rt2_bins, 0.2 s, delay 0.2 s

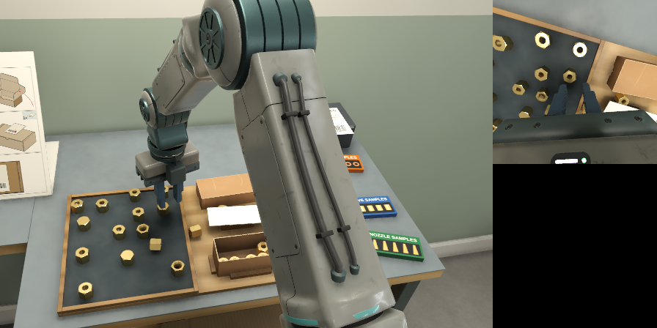R 605 107 862, -1 0 -100, 32 -95 0, 25. Base. Camera -36 171 1509, 72 -25 -65, -25 -96 9

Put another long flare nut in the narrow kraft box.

0 128 128 128 128 128 128 197 128 128 128
